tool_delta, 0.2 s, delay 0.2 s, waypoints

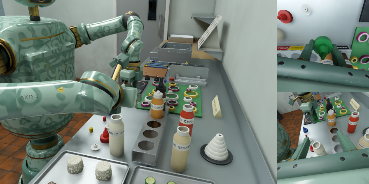R -32 246 545, 23 41 88, 97 1 -25, 72. L -21 363 811, 0 100 -1, 48 1 87, 46. Base. Camera 1387, 1 39 92, 100 -2 0

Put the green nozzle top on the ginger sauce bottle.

R494518585500500500499 L456521455500500448491 B500500500
